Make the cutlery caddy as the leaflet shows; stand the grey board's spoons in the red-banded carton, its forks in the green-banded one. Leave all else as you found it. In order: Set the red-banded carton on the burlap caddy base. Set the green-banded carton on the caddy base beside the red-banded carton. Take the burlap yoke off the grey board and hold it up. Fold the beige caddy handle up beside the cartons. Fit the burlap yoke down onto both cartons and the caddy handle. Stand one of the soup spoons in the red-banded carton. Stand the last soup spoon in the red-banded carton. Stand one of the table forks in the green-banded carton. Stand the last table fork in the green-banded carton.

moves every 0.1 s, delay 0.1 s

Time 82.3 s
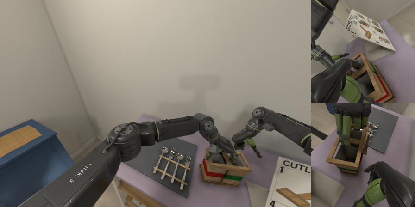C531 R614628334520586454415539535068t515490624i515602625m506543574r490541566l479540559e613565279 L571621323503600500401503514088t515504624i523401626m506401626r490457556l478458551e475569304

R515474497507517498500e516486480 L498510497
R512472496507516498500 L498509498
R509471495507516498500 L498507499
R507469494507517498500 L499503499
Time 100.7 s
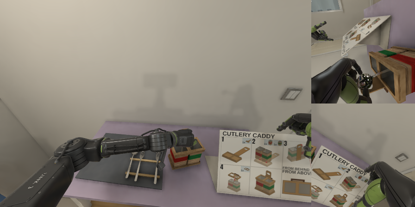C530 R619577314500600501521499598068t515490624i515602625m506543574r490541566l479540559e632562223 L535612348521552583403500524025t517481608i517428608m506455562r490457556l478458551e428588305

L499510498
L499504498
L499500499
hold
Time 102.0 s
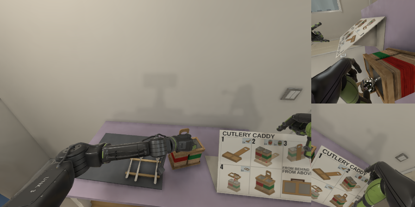C530 R619577314500600501521499598068t515490624i515602625m506543574r490541566l479540559e632562223 L535618348521552583403500524033t516486609i516421609m506456567r490460558l478459553e428592303

L498496496m500500506l501502505
L497491492r500500502
L495481488m500500503r500500502
L492468486498499501500r500500502l500500502
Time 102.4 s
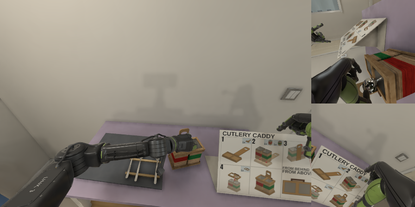C530 R619577314500600501521499598068t515490624i515602625m506543574r490541566l479540559e632562223 L535615346521552583403501524032t516486608i516421609m506456573r490460563l479461558e427591303

L483466491493498502500r500500502
L473475500487496503500r500500502
L464490508483496504500r500500502
L460503513482496503500
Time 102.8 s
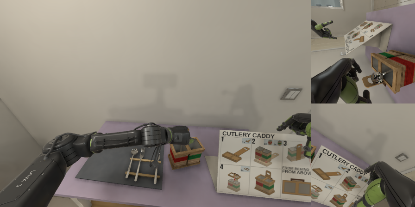C530 R619577314500600501521499598068t515490624i515602625m506543574r490541566l479540559e632562223 L526604344516564576402500520032t516486608i516421609m506456574r490460565l478461560e422581306

L458513516481496503500
L457520518481497503500
L458524517481498503500
L458529516481498503500
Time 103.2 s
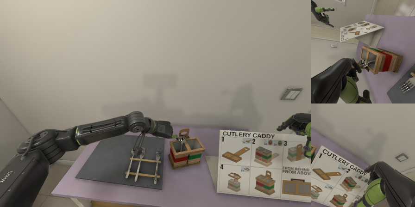C530 R619577314500600501521499598068t515490624i515602625m506543574r490541566l479540559e632562223 L508612350509583555401501515032t516486608i516421609m506456574r490460566l478461560e411575303

L458531514481498502500
L459533513481499502500
L460534510481499503500
L461535508481499503500
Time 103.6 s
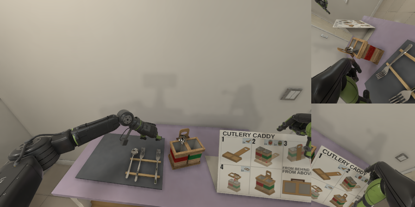C530 R620577314500600501521499598068t515490624i515602625m506543574r490541566l479540559e633562223 L489627356505596529401501512032t516486608i516421609m506456574r490460566l478461560e406579300

L462535507482499503500e508510501
L464535505482499503500e513509504
L467532502483500502500e517509506
L473526500486500502500
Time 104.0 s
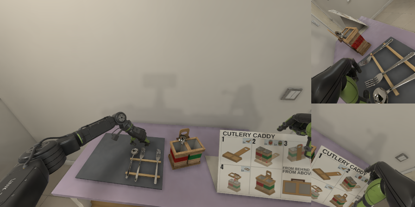C530 R620577313500600501521499598068t515490624i515602625m506543574r490541566l479540559e633562223 L473643357501600501401501510032t516486608i516421609m506456574r490460566l478461560e410583300

L480519499490499502500
L487512498494500502500
L493506499497500501500
hold
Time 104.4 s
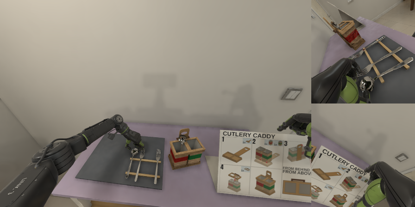C530 R620577313500600501521499598068t515490624i515602625m506543574r490541566l479540559e633562223 L465651357499599487401500510032t516486608i516421609m506456574r490460566l478461560e415587301

L499499499
hold
hold
L498505499
L498510499
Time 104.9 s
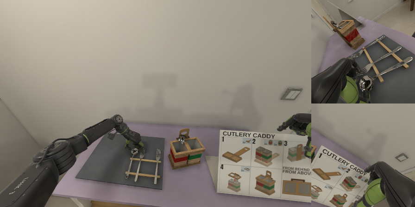C530 R620577313500600501521499598068t515490624i515602625m506543574r490541566l479540559e633562223 L465651357499599487401500510032t516486608i516421609m506456574r490460566l478461560e416587302

L499511499
L499508500
hold
L499500499
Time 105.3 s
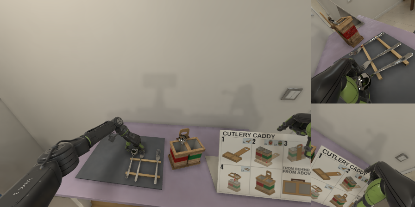C530 R620577313500600501521499598068t515490624i515602625m506543574r490541566l479540559e633562223 L465656357499599487401500510032t516486608i516421609m506456574r490460566l478461560e418589301

Lt500495498i500506498
Lt501488498i501512498
hold
Lt501493500i500500499
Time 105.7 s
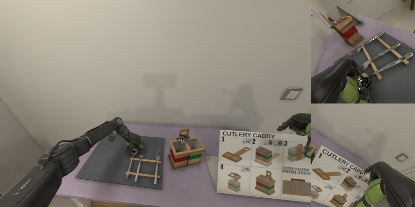C530 R620577313500600501521499598068t515490624i515602625m506543574r490541566l479540559e633562223 L465656357499599487401500510024t516481607i516427608m506456574r490460566l478461560e418589302

Lt500497499i501504498m500500499r500500499l500500499
Lt500494497i501508496m500500497r500500497l501500497
Lt500493497i502511496
Lm500500497r500500497l501499497
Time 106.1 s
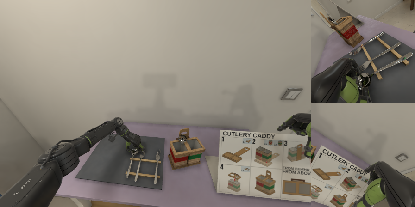C530 R620577313500600501521499598068t515490624i515602625m506543574r490541566l479540559e633562223 L465656357499599487401500510024t516481607i516426607m506456572r490460564l479461558e418589302

Lt500490497m500500497r500500497l501499497
Lm500500497r500500497
Li501510497m500500497r500500497l500500498
hold
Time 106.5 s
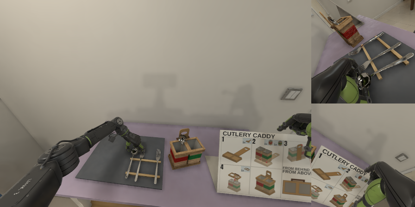C530 R620577313500600501521499598068t515490624i515602625m506543574r490541566l479540559e633562223 L465656357499599487401500510024t516481607i517426607m506456569r490460561l479460555e418589302

L499496498502500500500m500500497r500499497l500500498
L500492497505501500500
L500485496509502499500m500500497l500499498
L501478494513502498500
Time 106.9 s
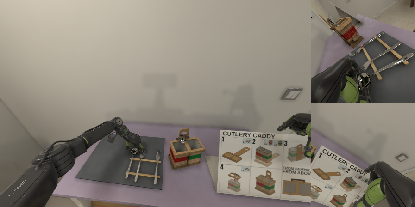C530 R620577313500600501521499598068t515490624i515602625m506543574r490541566l479540559e632562223 L465654356498600492401499511024t516481607i516426608m506456565r490459558l479460553e415589300

L501474493516502497500m500499498r499499499
L502473492517503497500
L502473490517504497500r500499499l500499499e472489485
L503473489517504497500e474489484
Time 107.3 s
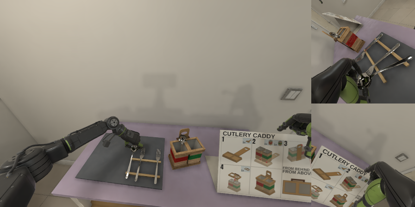C530 R620577313500600501521499598068t515490624i515602625m506543574r490541566l479540559e633562223 L466643355502599517401499515025t516480607i516426608m506455563r490459557l478459552e401586294

L503475487517505496500e477492484
L503476486517506496500r499498499
L502477485516506496500
L502478484516506495500
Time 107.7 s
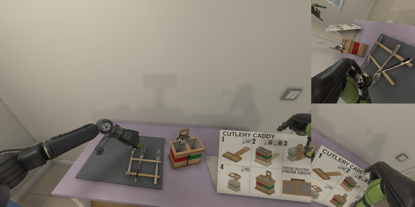C530 R620577314500600500521500598068t515490624i515602625m506543574r490541566l479540559e633562223 L468632351509591541403499523025t516480607i516426608m506455563r490457556l478458551e390581287

L501479483516507495500
L501480482515507495500
L500480482515507494500
L501481481515507494500
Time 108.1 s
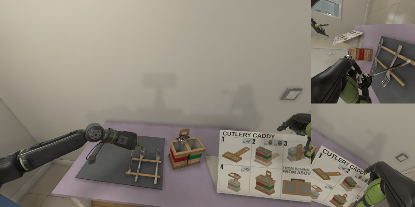C530 R620577314500600501521499598068t515490624i515602625m506543574r490541566l479540559e633562223 L470622344520577560405499532025t516480607i516426608m506455563r489457555l478458551e382580278

L507476481513506495500
L514471483510504496500
L525466489507501497500
L534465495504499498500
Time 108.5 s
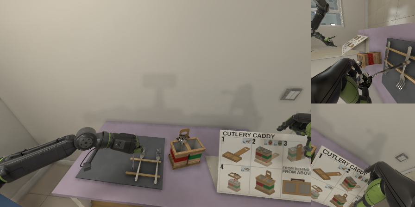C530 R620577314500600501521499598068t515490624i515602625m506543574r490541566l479540559e633562224 L475610337530563571408499539025t516480607i516426608m506455563r489457555l478458551e378579272

L540467500503498498500e522494532
L541469503503498498500e526495534
L542470505504498498500e532500535
L543472507505497498500
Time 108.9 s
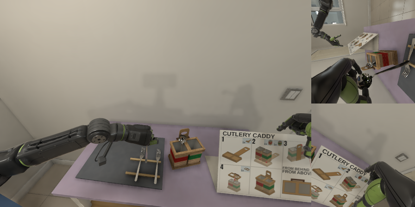C530 R620577314500600500521499598068t515490624i515602625m506543574r490541566l479540559e633562223 L493596338530559575407500537025t516480607i516426608m506455563r489457555l478458551e386577284

L544475508505496498500
L544477509505496498500
L544480510505496498500
L543484511506495498500
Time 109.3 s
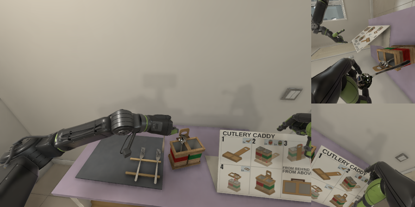C530 R620577314500600501521499598068t515490624i515602625m506543574r490541566l479540559e633562223 L513585343527553581405500531025t516480607i516426608m506455563r489457555l478458551e404577299

L536489510506495498500
L529494509505496498500
L519498506504497499500
L510500503503498499500
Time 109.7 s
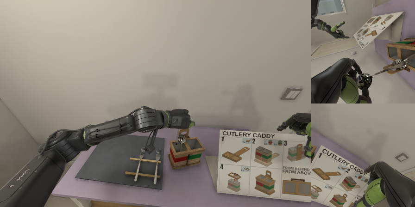C530 R619577314500600501521499598068t515490624i515602625m506543574r490541566l479540559e632562223 L528581348522546586403500525025t516480607i516426608m506455563r489457555l478458551e421578306

L504500501
L500499499501500500500
hold
hold
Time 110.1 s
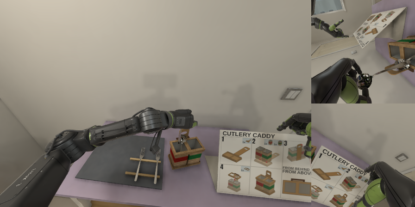C530 R619577314500600501521499598068t515490624i515602625m506543574r490541566l479540559e632562223 L530582349521544587403500524025t516480607i516426608m506455563r489457555l478458551e425579307

hold
hold
L499502500498500500500
L498506500496501500500
L498515499494502501500
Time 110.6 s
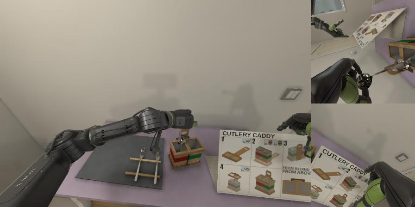C530 R619577314500600501521499598068t515490624i515602625m506543574r490541566l479540559e632562223 L530583349521546586403500524025t516480607i516426608m506455563r489457555l478458551e425579307

L498526499493502501500
L498537498
L498544496
L498545495
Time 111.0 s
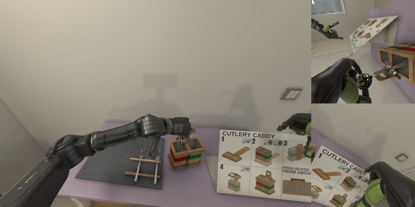C530 R619577314500600501521499598068t515490624i515602625m506543574r490541566l479540559e632562223 L530597348523552582403501526025t516480607i516426608m506455563r489457555l478458551e424584305

L498541496500500500500
L498533497
L498525497
L499517497
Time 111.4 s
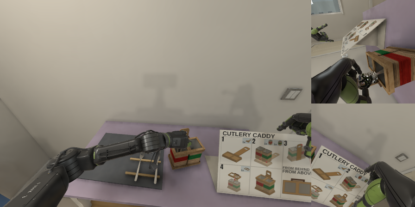C530 R619577314500600501521499598068t515490624i515602625m506543574r490541566l479540559e632562223 L529614347522553582403501526025t516480607i516426608m506455563r489457555l478458551e423595300

L499511498
L499504499
L499500499
hold
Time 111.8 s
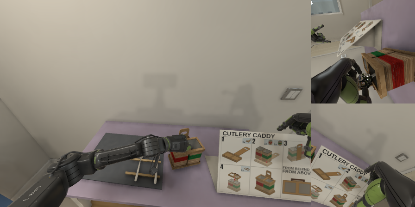C530 R619577314500600501521499598068t515490624i515602625m506543574r490541566l479540559e632562223 L529618347523552582403501526025t516480607i516426608m506455563r489457555l478458551e422599299

hold
Lt500495499i501505499
Lt499500500i500501500
Lt499502500i500498500
Lt499504500i499495499
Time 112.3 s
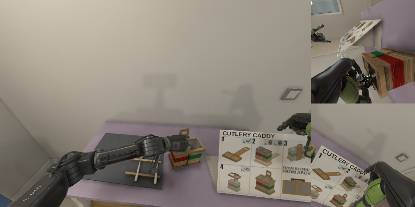C530 R619577314500600501521499598068t515490624i515602625m506543574r490541566l479540559e632562223 L529618347522552582403500526025t516481607i516426608m506455563r489457555l478458551e422599299

Lt500505501i499494501m500501503r500501502l500501501
Lm500501507r501504504l501503503
Lm500502507r500501505l500501504
Lm500500506r500501503l501501503
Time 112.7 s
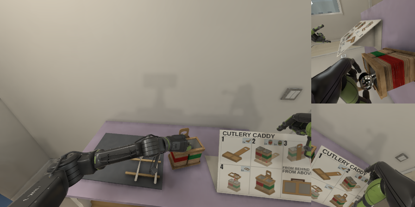C530 R619577314500600501521499598068t515490624i515602625m506543574r490541566l479540559e632562223 L529618347522552582403501526032t516486608i516421609m506456568r490459558l478460553e422598299

L498497497m500500504r500499505l501500505
L497493492m500500503
L496482489499500500500t501495499i501505499m500500502r500501505l500500504
L495469486498500500500
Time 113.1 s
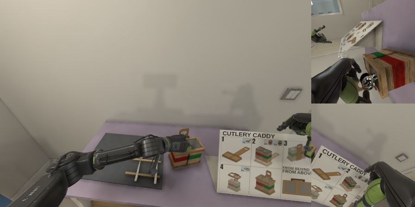C530 R619577314500600501521499598068t515490624i515602625m506543574r490541566l479540559e632562223 L529616345523553582404501526032t516486608i516421609m506457573r490459564l479461558e422598298

L491467489494500501500
L487475495488500502500t500496499i500505499
L483485500484499503500t500496500i500505500
L479494504482499504500t500497500
